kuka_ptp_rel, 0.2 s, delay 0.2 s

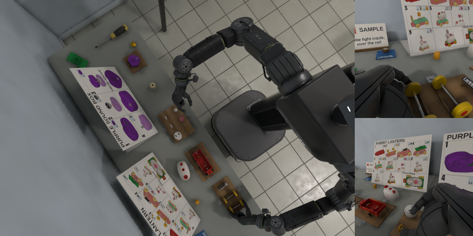R joints -24 46 21 107 100 -62 -4, 381 -315 927, -10 74 -67, 99 13 -1, 16, tips 13 19 104, 13 59 105, 5 36 62, -8 34 56, -18 33 50. L joints -7 34 -8 93 73 -40 1, 447 230 785, 0 -64 -77, -100 0 0, 52, tips 13 5 104, 13 -82 105, 5 -37 62, -8 -33 56, -18 -32 50. Torso joints 782. Base. Camera 506 -223 2058, -5 -7 -100, -82 57 1

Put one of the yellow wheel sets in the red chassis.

L: GRIP(31.3)
L: SET_thumb({thumb_x 0.0, thumb_y -1.6, thumb_z 0.4})
L: SET_index({index_x 0.0, index_y 2.6, index_z 0.3})
